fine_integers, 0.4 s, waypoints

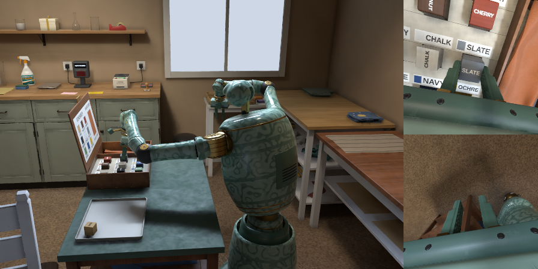R 584 -282 169, 9 -14 -99, -87 -50 -1, 30. L 637 406 86, 10 14 -98, 78 -63 -1, 35. Base. Camera -907 1364 834, 67 -67 -33, -70 -71 1
58433,-28228,16931,26421,-15274,2302,2974,63681,40578,8589,-27494,-13167,-2372,3501,0,0,0

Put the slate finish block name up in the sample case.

58432,-28252,16928,26420,-15275,2317,2974,63646,40477,7587,-27496,-13150,-2372,2601,-11,40,-7
